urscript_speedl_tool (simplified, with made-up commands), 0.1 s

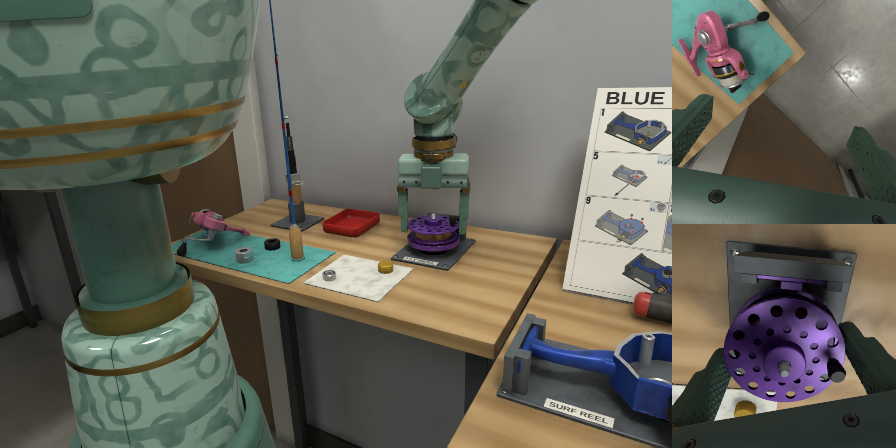R 146 306 796, -1 100 -1, 96 1 -27, 87. L -360 151 910, 0 100 0, -100 0 -1, 110. Base. Camera 355, -2 34 94, 100 7 0

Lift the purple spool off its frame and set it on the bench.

right: speedl(in_tool([-0.004, 0.004, -0.135, 0.00, 0.00, 0.00]), a=5)
right: rq_move(77)
left: speedl(in_tool([0.000, 0.000, 0.000, 0.00, 0.00, 0.00]), a=5)
left: rq_move(0)
set_base([0.000, 0.000, 0.00])
